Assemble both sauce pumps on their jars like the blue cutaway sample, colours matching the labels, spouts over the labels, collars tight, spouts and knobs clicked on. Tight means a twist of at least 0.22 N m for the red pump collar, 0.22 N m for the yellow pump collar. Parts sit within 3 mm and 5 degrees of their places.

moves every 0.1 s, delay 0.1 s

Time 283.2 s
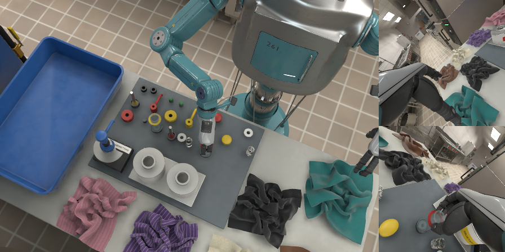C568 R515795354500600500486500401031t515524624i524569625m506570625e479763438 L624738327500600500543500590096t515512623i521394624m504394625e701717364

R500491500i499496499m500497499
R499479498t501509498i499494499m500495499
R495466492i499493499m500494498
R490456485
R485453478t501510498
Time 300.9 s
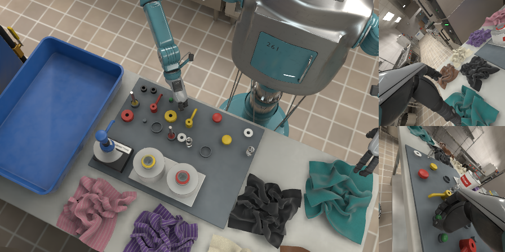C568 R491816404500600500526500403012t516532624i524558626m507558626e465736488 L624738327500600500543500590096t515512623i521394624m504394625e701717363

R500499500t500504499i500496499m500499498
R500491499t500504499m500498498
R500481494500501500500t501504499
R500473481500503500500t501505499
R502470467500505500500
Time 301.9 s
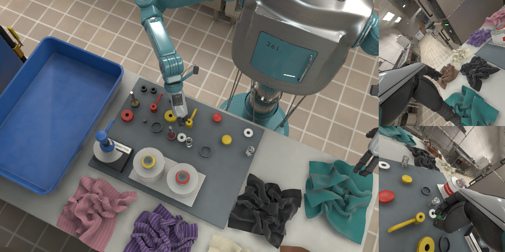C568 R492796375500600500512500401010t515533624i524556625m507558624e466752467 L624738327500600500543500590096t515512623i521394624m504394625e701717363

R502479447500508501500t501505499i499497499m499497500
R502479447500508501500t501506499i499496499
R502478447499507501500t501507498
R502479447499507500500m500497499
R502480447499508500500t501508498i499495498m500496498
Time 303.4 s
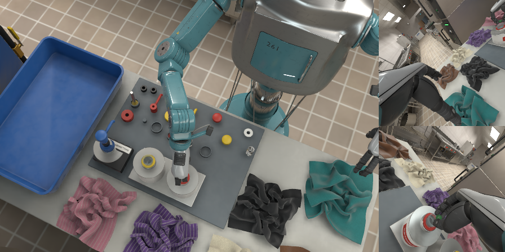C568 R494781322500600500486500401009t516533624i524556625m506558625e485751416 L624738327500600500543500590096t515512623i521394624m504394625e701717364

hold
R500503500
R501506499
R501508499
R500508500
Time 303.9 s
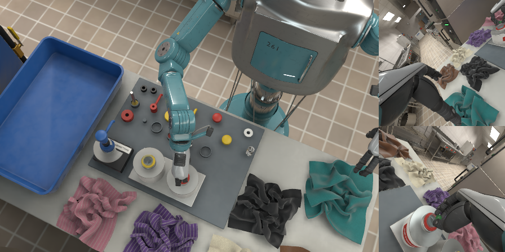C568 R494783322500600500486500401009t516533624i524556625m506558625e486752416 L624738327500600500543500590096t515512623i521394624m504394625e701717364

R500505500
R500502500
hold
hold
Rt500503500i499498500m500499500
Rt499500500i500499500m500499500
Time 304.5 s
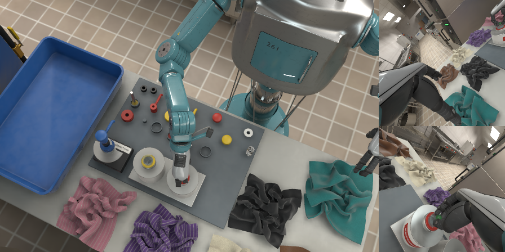C568 R494785322500600500486500401009t516532625i524556625m506558625e486752416 L624738327500600500543500590096t515512623i521394624m504394625e701717364

Rt500499500i500501500m500501500
Rt500498500i500502500m500502500
Rt501498500i500503500m500503500
Rt500497500i500503500m500503500
Rt500493500i500511500m500509500
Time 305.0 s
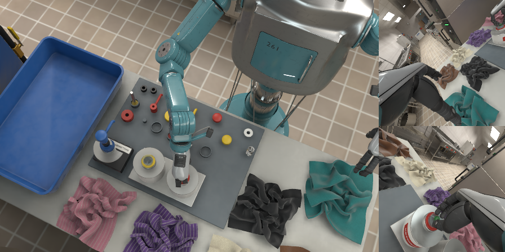C568 R494785322500600500486500401015t516529625i524559626m506561625e486752416 L624738327500600500543500590096t515512623i521394624m504394625e701717364

Ri500511500m500509500
hold
hold
hold
hold
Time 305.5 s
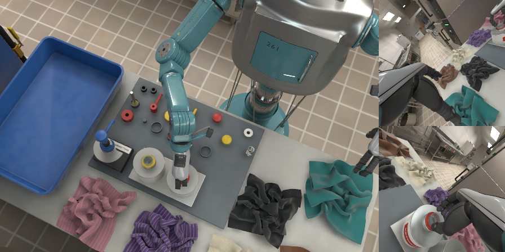C568 R494785322500600500486500401031t515524625i524569626m506569625e486752416 L624738327500600500543500590096t515512623i521394624m504394625e701717364

hold
hold
R500495501
R499487504
R498483513
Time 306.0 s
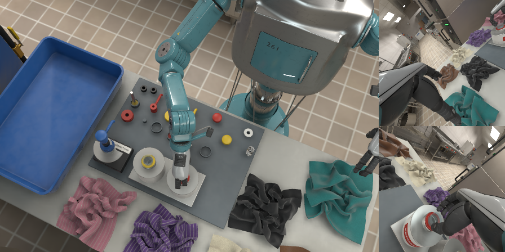C568 R494782323500600500486500401031t515523625i524569626m506569625e485751416 L624738327500600500543500590096t515512623i521394624m504394625e701717364

R496487527500499500500
R494495539500498500500
R492503548e475507542
R492507553501498500500
R492509554501498500500
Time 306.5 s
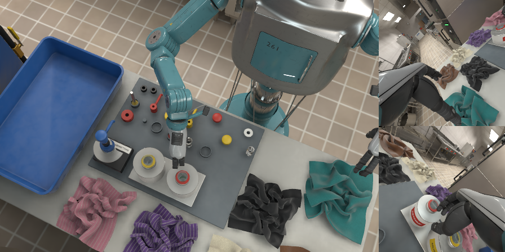C568 R491780343499600499488499401031t515523625i524570626m506569625e474754434 L624738327500600500543500590096t515512623i521394624m504394625e701717364

R492509554501498499500
R492509554501498499500
R491510555501498500500
R491510554501498500500
R492513553
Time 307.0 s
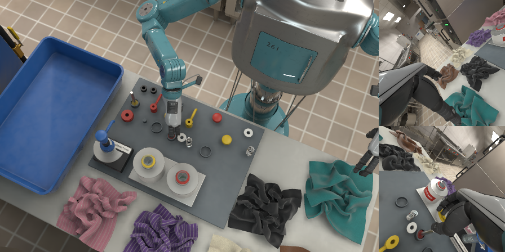C568 R487785372499600500492499400031t515523625i524570626m506569625e466751464 L624738327500600500543500590096t515512623i521394624m504394625e701717364

R493519550500498499500
R493526548
R493530546501498500500
R493531543
R494531541
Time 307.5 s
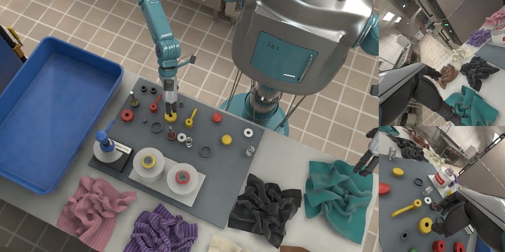C568 R483798396499600500495500400031t515523625i524570626m506569625e464731488 L624738327500600500543500590096t515512623i521394624m504394625e701717364

R495528536500499499500
R496522527500498499500
R497514516
R499506507
hold
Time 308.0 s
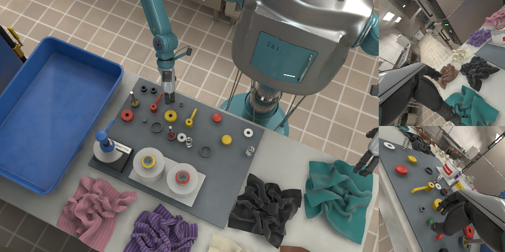C568 R482808409500600500496500400031t515523625i524570626m506569625e464720491 L624738327500600500543500590096t515512623i521394624m504394625e701717364

hold
hold
R500509499
R499517500
R499520500
R500518500
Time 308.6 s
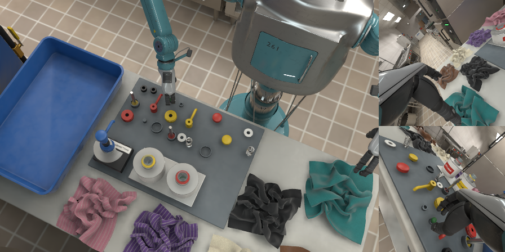C568 R481812409500600500496500400031t515523625i524570626m506569625e464725491 L624738327500600500543500590096t515512623i521394624m504394625e701717364

R500511500
hold
R500500500
hold
Rt500505500i500496500m500497500
Rt500507500i500494500m500495500
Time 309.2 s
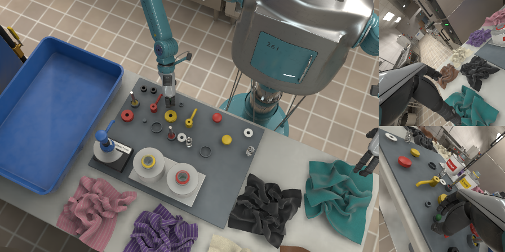C568 R481816409500600500496500400030t515524625i524569626m506569625e464728491 L624738327500600500543500590096t515512623i521394624m504394625e701717364

Rt500507500i500494500m500495500
Rt500506500i500494500m500495500
Rt500506500i500494500m500495500
Rt500505500i500494500m500495500
Rt500506500i499493500m500495500
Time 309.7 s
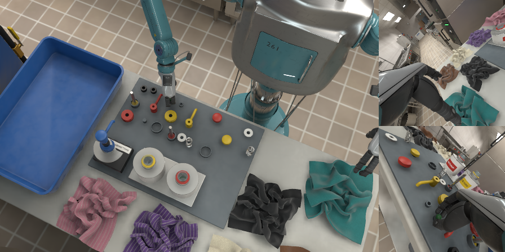C568 R481816409500600500496500400011t515534625i524559626m506561625e464728491 L624738327500600500543500590096t515512623i521394624m504394625e701717364

Rt500501500m500495500
Rt500504498i499497499m500499499
Rt500509497i499496498m500498498
R500499500t501511497m500498498
R499491499i499495498m500496498
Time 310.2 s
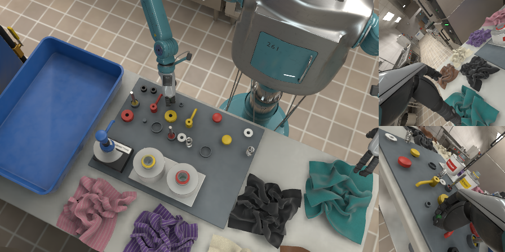C568 R482816409500600500496500400009t515535625i524558626m506560625e464728491 L624738327500600500543500590096t515512623i521394624m504394625e701717364

R499482495
R497473485501501500500
R494469474
R491468464500501500500
R490471458500502500500
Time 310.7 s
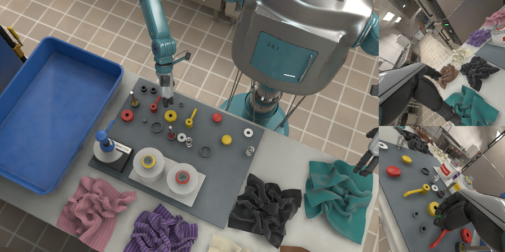C568 R479803399500600500495500400008t515535625i524557626m506560625e464729489 L624738327500600500543500590096t515512623i521394624m504394625e701717364

R490472456500502500500e500537474
R490472455500502500500
R489474454499502501500
R489477453
R489480451500502500500
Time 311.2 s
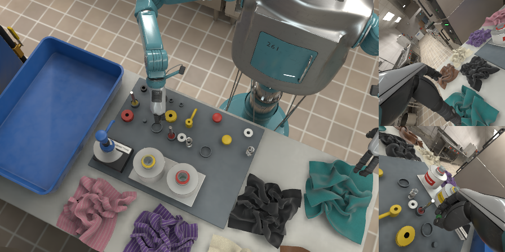C568 R473789375500600500492500400008t515535625i524557626m506560625e464747470 L624738327500600500543500590096t515512623i521394624m504394625e701717363

R489482450500502500500
R488483450500502501500
R488484451499503501500
R489487451
R489491453499502501500
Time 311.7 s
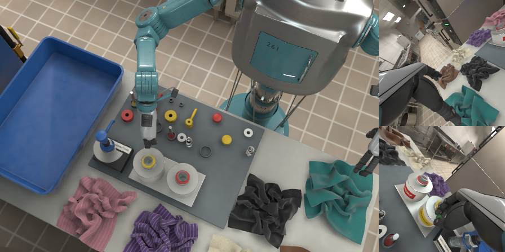C568 R467780349500600501488501401008t515535625i524557626m506560625e469750442 L624738327500600500543500590096t515512623i521394624m504394625e701717363

R491496462500502501500
R493501474
R496505487
R498507496
R499506500
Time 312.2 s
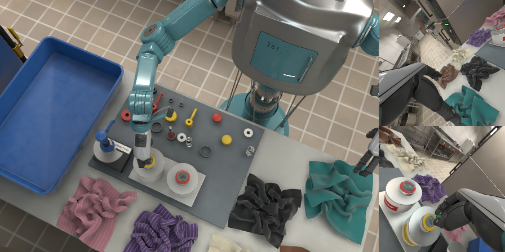C568 R464780337500600501487501401008t515535625i524557626m506560625e473748430 L624738327500600500543500590096t515512623i521394624m504394625e701717364

R499503500499501500500
hold
hold
R501503501
R501506501
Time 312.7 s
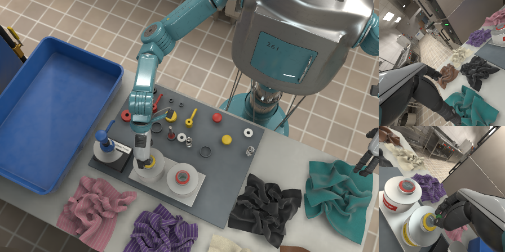C568 R464782337500600500486500401008t515535625i524557626m506560625e473749431 L624738327500600500543500590096t515512623i521394624m504394625e701717364

R501508500
R500508500
R500505500
R500502500
hold
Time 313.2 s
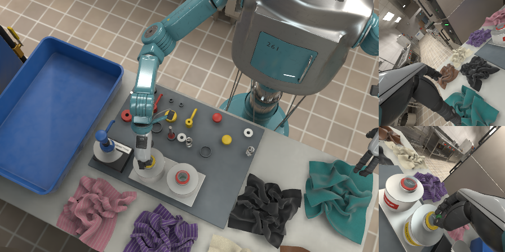C568 R464785337500600500486500401008t515535625i524557626m506560625e474750431 L624738327500600500543500590096t515512623i521394624m504394625e701717364

hold
Rt502507498i499496499m500497499
Rt501502500i500499500m500499500
Rt500499500i500501500m500501500
Rt499499500i500501500m500501500
Rt500498500i500502500m500502500
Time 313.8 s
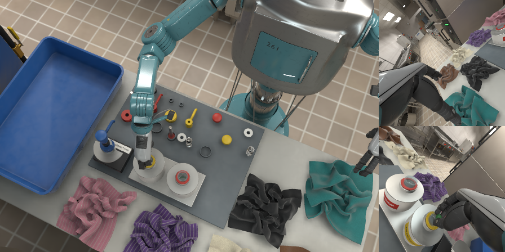C568 R464785337500600500486500401011t515534625i524559626m506561625e474750431 L624738327500600500543500590096t515512623i521394624m504394625e701717364

Rt500498500i500502500m500503500
Rt500494500i500507500m500506500
Rt500490499i499511499m500511499
Rt500488499i499513499m500512500
Rm500507500
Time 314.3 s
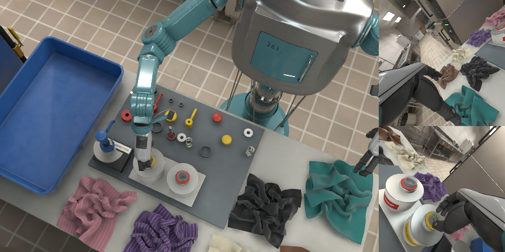C568 R464785337500600500486500401031t515524624i524570625m507572625e474750431 L624738327500600500543500590096t515512623i521394624m504394625e701717364

hold
hold
R500498500
R502491501
R506483504
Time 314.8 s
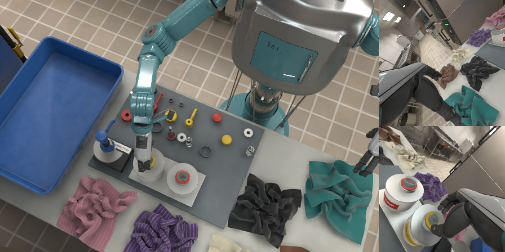C568 R465783337500600500486500401040t515520624i523574625m507574625e473750431 L624738327500600500543500590096t515512623i521394624m504394625e701717364

R517485512
R528493520
R536507526e494510524
R538519528
R539528528
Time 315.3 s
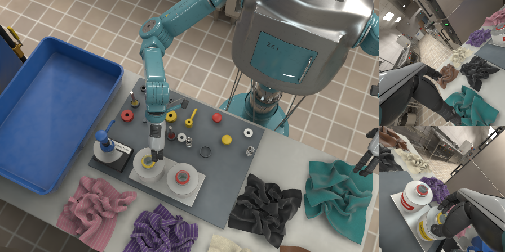C568 R479783347499600500486500401040t515520624i523574625m507574625e471753440 L624738327500600500543500590096t515512623i521394624m504394625e701717364

R538532527
R537533526500499499500
R534532524
R526526519
R518519513
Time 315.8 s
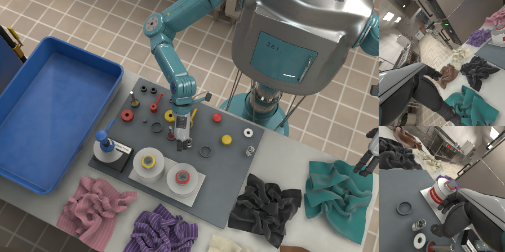C568 R497799360500600500486500401040t515520624i523574625m507574625e474762451 L624738327500600500543500590096t515512623i521394624m504394625e701717364

R509510506
hold
R500500500
hold
R500501500
R500509500
R500517501
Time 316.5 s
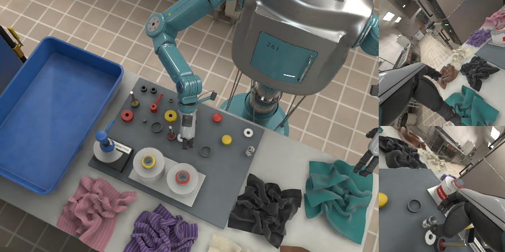C568 R499802361500600500486500401040t515520624i523574625m507574625e475764453 L624738327500600500543500590096t515512623i521394624m504394625e701717364

R500520501
R500517500
R500511500
hold
hold
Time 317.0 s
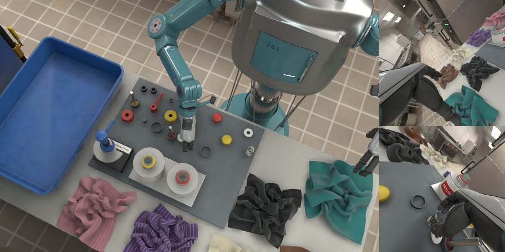C568 R499809362500600500486500401040t515520624i523574625m507574625e476766454 L624738327500600500543500590096t515512623i521394624m504394625e701717363

hold
Rt500505500i500495500m500495500
Rt500511500i500490500m500489500
Rt500511500i500489500m500488500
Rt500510500i500489500m500489500
Rt500501500i500499500m500499500
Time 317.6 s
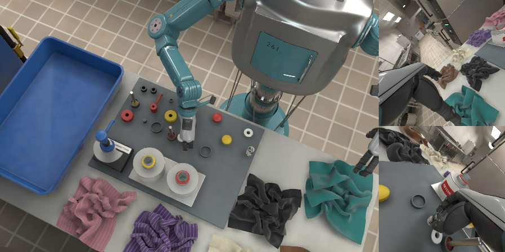C568 R499809362500600500487500401020t515529625i524564626m507563626e476766454 L624738327500600500543500590096t515512623i521394624m504394625e701717364

Rt501507498i500499499m500498498
Rt502515495i499496498m499495497
Rt502517494i499493497m499493496
R500496499t501516495i499491498m499490497
R500488499
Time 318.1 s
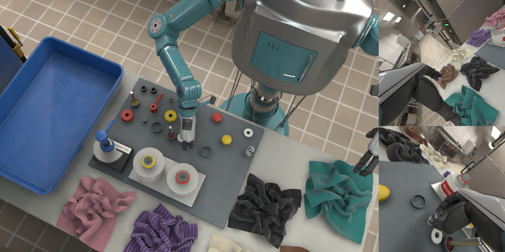C568 R499809362500600500486500401017t516532623i524564625m506564625e476766454 L624738327500600500543500590096t515512623i521394624m504394625e701717364

R500477495
R499467490i498491497m500491496
R498462481
R496461472
R496462467
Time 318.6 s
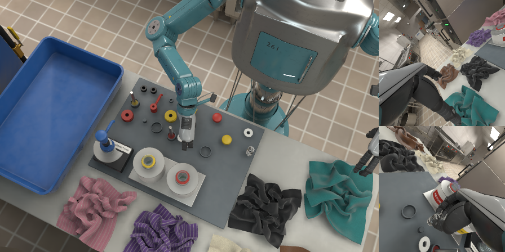C568 R498793354500600500486500401017t515531624i523563625m506563625e475762444 L624738327500600500543500590096t515512623i521394624m504394625e701717363

R496462466
R496462465
R495463464
R495469462500500501500
R495477459
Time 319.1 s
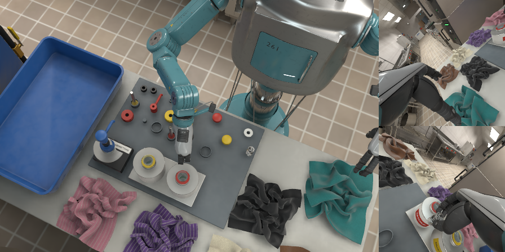C568 R496774335500600500487500401017t515531624i523563625m506563625e479752424 L624738327500600500543500590096t515512623i521394624m504394625e701717363

R495486462
R496494471
R497501482
R499507492
R499507498
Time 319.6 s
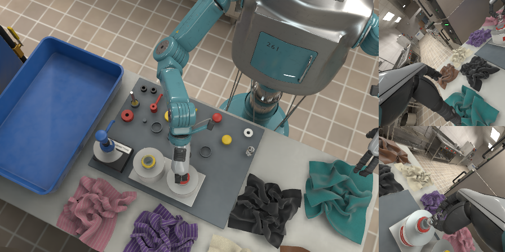C568 R494771322500600501487501401017t515531624i523563625m506563625e485746413 L624738327500600500543500590096t515512623i521394624m504394625e701717363

R500504500
hold
hold
R500505501499500500500t500516495i499492498
R500510502498500500500e497504506
